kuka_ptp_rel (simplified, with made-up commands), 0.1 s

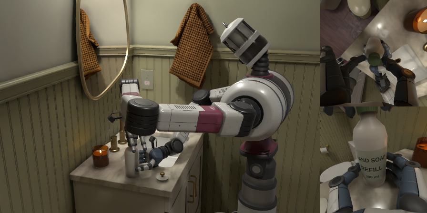R joints 79 4 61 86 -65 32 57, 507 253 189, 34 94 -7, 94 -34 0, 55, tips 0 -38 145, 23 35 147, 0 35 146, -23 35 146. L joints 107 53 84 107 -81 -92 -163, 507 261 303, 0 0 -100, 81 -59 0, 39, tips 0 29 145, 23 -96 135, 0 -27 147, -23 -97 134. Torso joints 218. Camera -231 1289 851, 48 -82 -30, -86 -50 0

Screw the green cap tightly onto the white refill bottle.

R: GRIP(39.8)
L: PTP_REL {A1 0.55, A2 -0.03, A3 -0.54, A4 -0.04, A5 0.30, A6 0.20, A7 6.00}
L: GRIP(38.7)
L: SET_index({index_x 0.0, index_y -1.6, index_z -2.2})
L: SET_ring({ring_x 0.0, ring_y -1.6, ring_z -2.2})
